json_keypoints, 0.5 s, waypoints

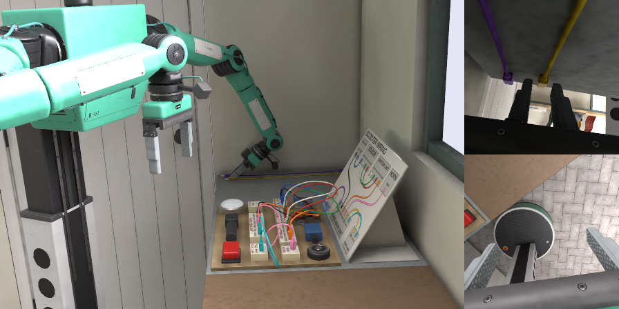R 456 -242 376, 0 0 -100, 1 -100 0, 110. L 120 703 10, -68 -34 -64, 45 -89 0, 24. Base. Camera 1026 -1109 671, -43 86 -27, 90 43 -5
{"right": {"points": [456.6, -242.3, 495.9, 455.5, -177.5, 375.8, 456.7, -307.5, 375.9]}, "left": {"points": [201.8, 744.4, 87.5, 129.7, 683.5, 10.2, 110.0, 722.6, 10.2]}, "base": [0.0, 0.0, 0.000]}

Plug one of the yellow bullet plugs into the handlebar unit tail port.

{"right": {"points": [456.3, -242.6, 495.7, 456.3, -177.6, 375.7, 456.2, -307.6, 375.8]}, "left": {"points": [200.5, 744.0, 79.2, 129.1, 682.7, 1.6, 109.1, 721.7, 1.7]}}
